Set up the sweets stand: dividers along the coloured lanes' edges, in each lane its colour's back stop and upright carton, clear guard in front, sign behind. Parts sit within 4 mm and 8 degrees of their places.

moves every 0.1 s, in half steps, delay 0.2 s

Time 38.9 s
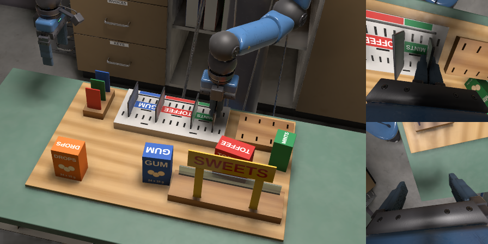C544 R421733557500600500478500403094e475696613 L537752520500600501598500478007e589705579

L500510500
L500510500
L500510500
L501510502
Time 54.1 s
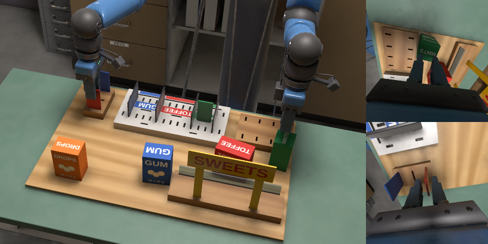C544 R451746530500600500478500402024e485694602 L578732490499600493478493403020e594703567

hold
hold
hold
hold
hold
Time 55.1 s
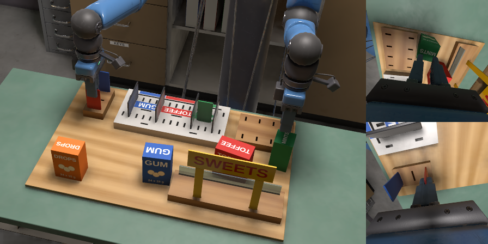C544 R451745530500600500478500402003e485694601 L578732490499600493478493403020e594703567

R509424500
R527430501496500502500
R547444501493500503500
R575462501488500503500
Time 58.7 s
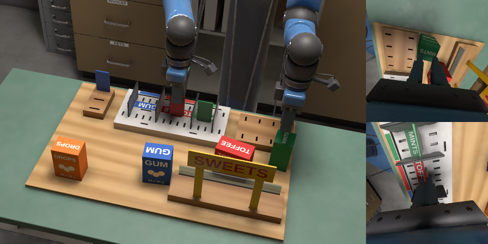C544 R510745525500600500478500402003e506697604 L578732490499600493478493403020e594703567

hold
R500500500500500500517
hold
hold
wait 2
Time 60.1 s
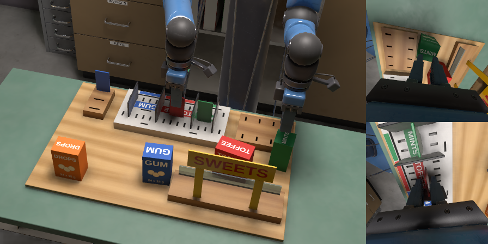C544 R510744525500600500478500402020e506697604 L578732490499600493478493403020e594703567

R473452512500500500504
R442462527
R415476539498500501500
R397488545496500502500
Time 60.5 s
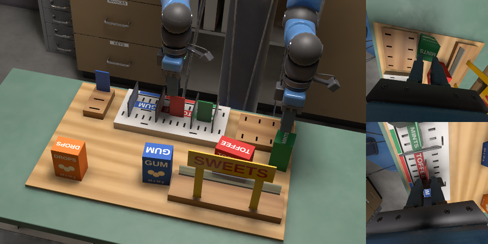C544 R503735527500600499478500402020e504698605 L579732490498600493478493403020e594703567

R392494547495500503500
R392496547495500503500
R394496547497500503500
R397498545
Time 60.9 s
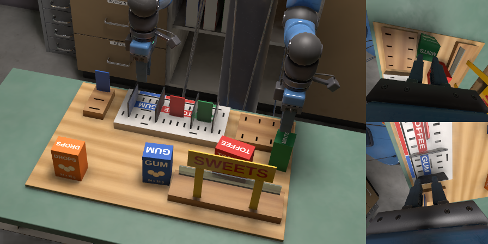C544 R480733538499600495478495402024e498701614 L578732490499600493478493403020e594703567

R403502542
R422506536
R444510526503500501500
R467512515506500499500
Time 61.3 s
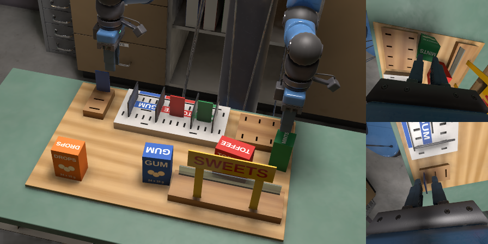C544 R459733547499600495478495402024e492702618 L578732490498600493478493403020e594703567

R487512506506500499500
R498508501
R500502500
hold
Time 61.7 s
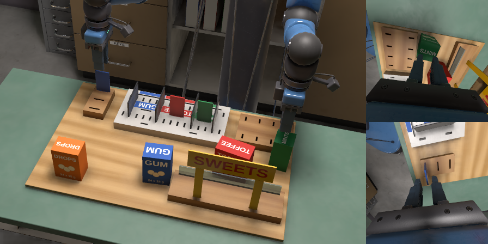C544 R455736549499600499478498402024e491701617 L578732490499600493478493403020e594703567

hold
R501516502502502499500
R501534502
R501544502502500499500
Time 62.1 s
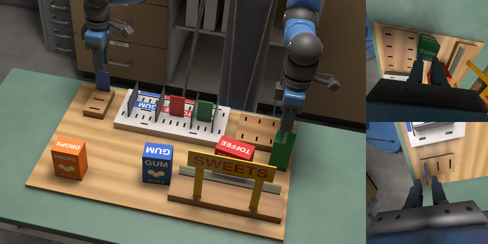C544 R455737549499600499478499402024e491701617 L578732490499600493478493403020e594703567

R500548500
R502548499
R501544502
R501532502
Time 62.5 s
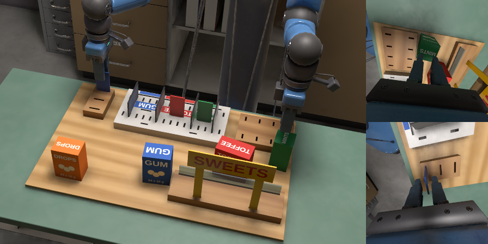C544 R455747549500600500478500402024e492702619 L578732490499600493478493403020e594703567

R500520500
R500510500
hold
hold
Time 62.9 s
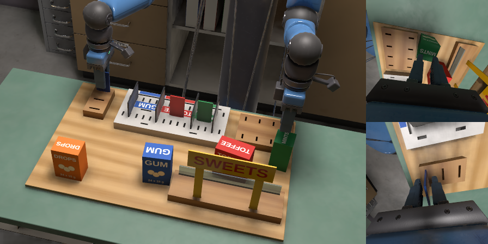C544 R455753549500600500478500402024e492702620 L578732490499600493478493403020e594703567

R500498500500500500476
hold
hold
hold
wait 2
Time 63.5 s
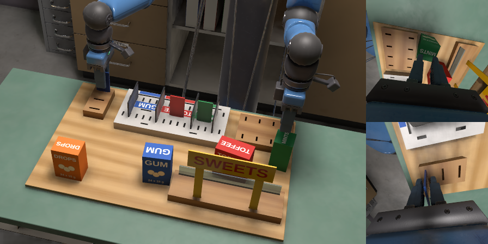C544 R455753549500600500478500402008e492702620 L578732490499600493478493403020e594703567

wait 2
R501486502
R501468502
R500446500
R504430498
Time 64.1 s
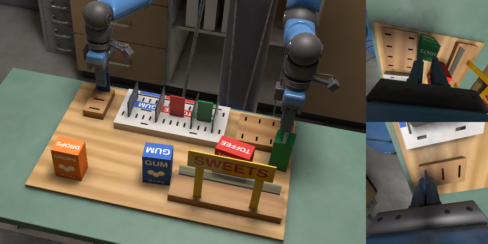C544 R455750549500600500478500402008e492702620 L578732490499600493478493403020e594703567

R516430493496500502500
R534438482493500503500
R558454469491500504500
R578466455490500502500
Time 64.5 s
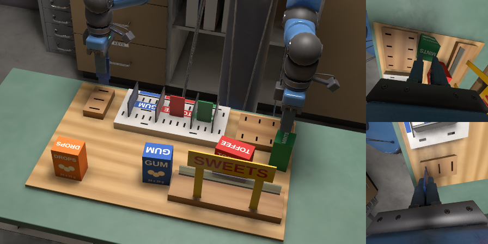C544 R457736548499600498478497403008e492702618 L578732490499600493478493403020e594703567

R590478448
R591486445497500497500
R580504448505500496500
R565520455511500495500
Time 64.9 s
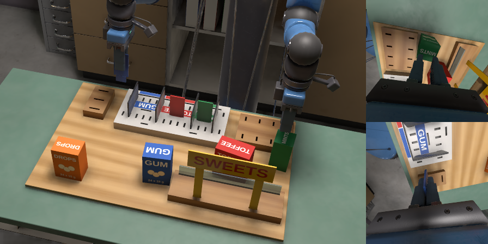C544 R475730538497600492478492403008e497701613 L578732490499600493478493403020e594703567

R542538472511500495500
R520550486507500497500
R507552497
R501546502
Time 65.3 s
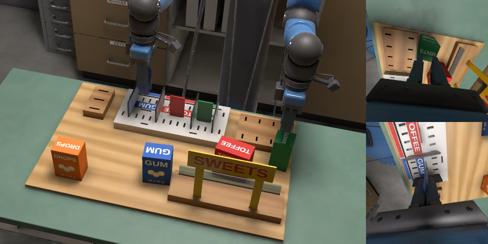C544 R487736530500600499478499403008e499698606 L579733489499600493478493403020e594703567

R499532503
R498518501
R500508500
hold
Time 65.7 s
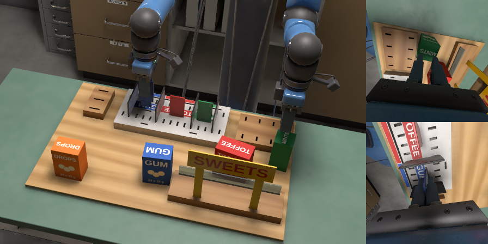C544 R487744530500600500478500403008e499699608 L578732490499600493478493403020e594703567

hold
hold
hold
hold
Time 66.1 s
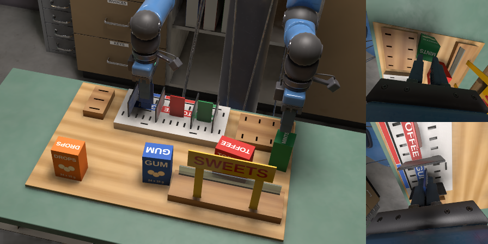C544 R487745530500600500478500403008e499699608 L578732490499600493478493403020e594703567

R500502500
R500506500500498500500
R500510500
R500510500
R500510500
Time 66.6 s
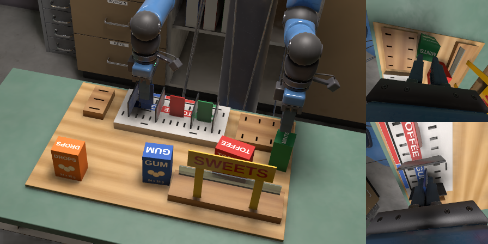C544 R487746530500600500479500402008e499699608 L578732490499600493478493403020e594703567

R500510500
R501510502
R501510502
R500510500
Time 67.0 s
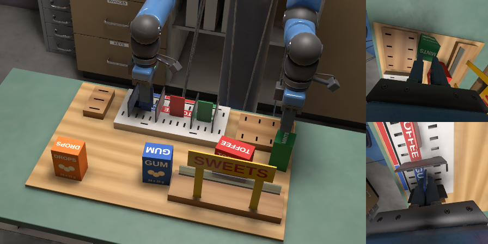C544 R487749530500600500479500402008e499699608 L578732490499600493478493403020e594703567

R500510500
R500510500
R500510500
R500508500
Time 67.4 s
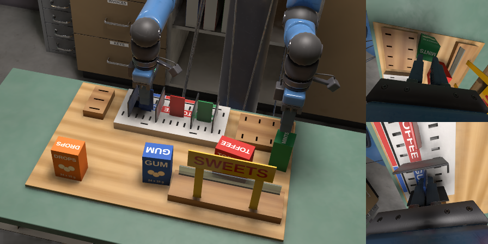C544 R487751530500600500479500402008e499699608 L578732490499600493478493403020e594703567

hold
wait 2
R501500502500500500513
hold
hold
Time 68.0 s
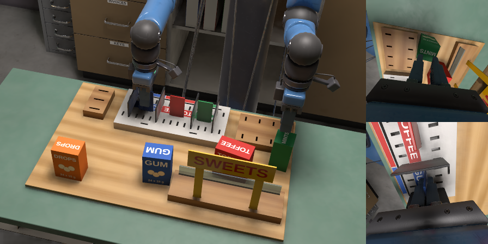C544 R487752530500600500479500402008e499699609 L578732490499600493478493403020e594703567

hold
hold
hold
hold
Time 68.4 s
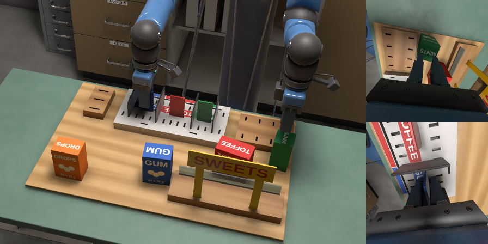C544 R488752530500600500479500402021e499699609 L578732490499600493478493403020e594703567

hold
hold
hold
R500484500 L502496499499504507540
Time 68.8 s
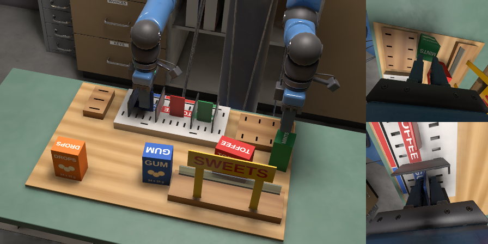C544 R488752530500600500479500402021e499699609 L578732490499600493478493403020e594703567

R500464500 L505494496499508518540
R500442500 L507490492503512530540
R498430501 L508490490503516536540
R480436500 L510494489502516534540
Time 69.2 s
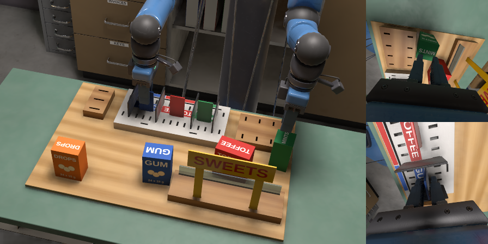C544 R487745530500600500479500402021e499699608 L579731489485599494474490404020e596703566

R458450499 L509500491503514525540
R428464500 L503506497504510514527
R401476499 L498510501505504506500
R388486501 L498508501
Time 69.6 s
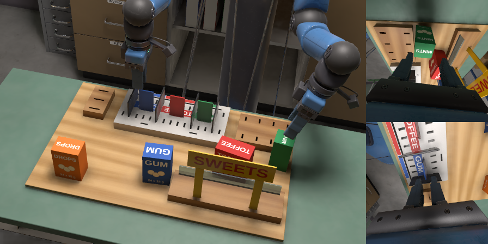C544 R479733530500600500479500402021e496697605 L581731487466594499466487407060e599702563

R386488502
R393492503
R403494500501500502500
R423500500
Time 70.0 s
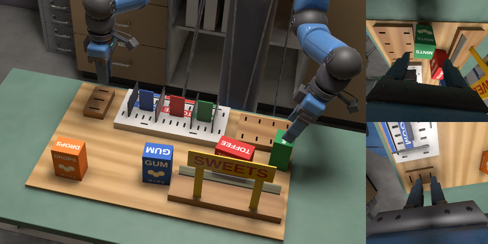C544 R454731530501600500479500402021e485693600 L581732487465594500466488407074e599702563

R445504501
R468510502
R485510500
R498508501
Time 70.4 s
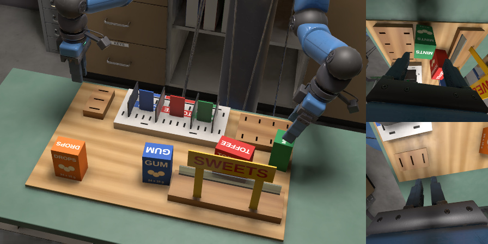C544 R441732530500600500479500402021e479690598 L581732487465594500466488407074e599702563

hold
R502500499
hold
hold
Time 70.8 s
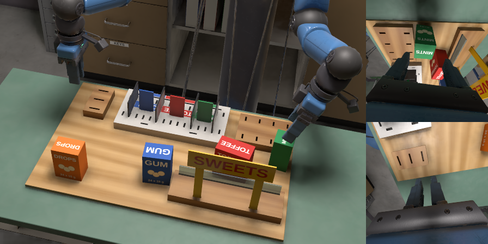C544 R440733530500600500479500402021e479690598 L581732487465594500466488407074e599702563

L497510503504500500500
L495520504511500499500
L494530505515500500500
L494536507516500501500
L494536507512500501500
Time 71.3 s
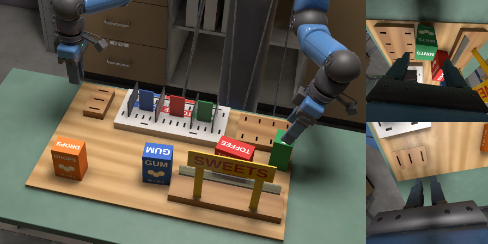C544 R440733530500600500479500402021e479690598 L580735487465594505466493406074e599701561

L495532503506500499486
L495524503
L497514503
L499506503
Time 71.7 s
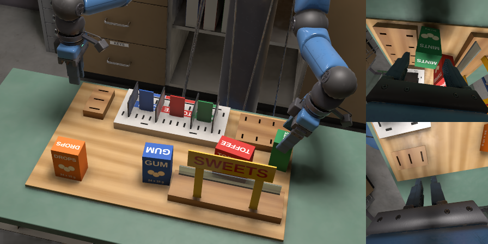C544 R440733530500600500479500402021e479690598 L579743488465593513466500406074e599701560

hold
hold
L500500500500500500487
hold
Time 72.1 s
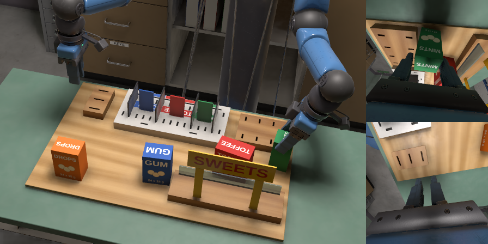C544 R440733530500600500479500402021e479690598 L579744489465593513466500406060e599701561

hold
hold
L500498500500500500497
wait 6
L500482500500498500500
L500464500500494500500
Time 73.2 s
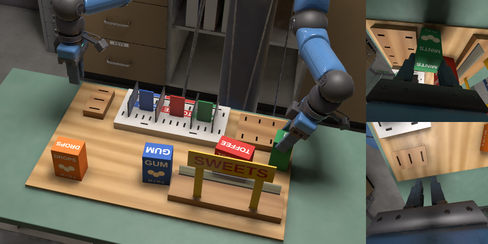C544 R440733530500600500479500402021e479690598 L579744489465593513466500406050e599701561

L492452506498476501500
L481446515498456501500
L464448527500444500500
R499498503 L447454538502440499500
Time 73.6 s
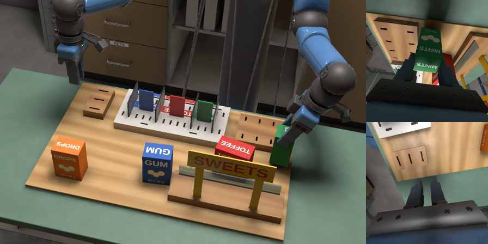C544 R440733530500600500479500402021e479690598 L577737489464593507479499402050e599702564

L436460547502438499500
L433462551501438502500
L434464552501440502500
L434466552501440502500
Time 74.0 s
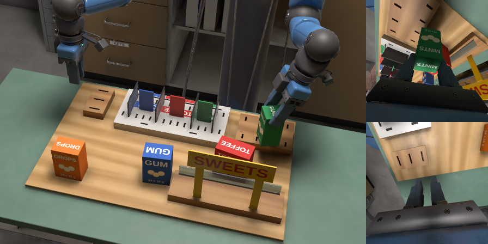C544 R440733530500600500479500402021e479690598 L565727498465593491525500403050e596705577

L434466552501438502500
L435466554501440502500
L435468554501440502500
L435470554501440502500
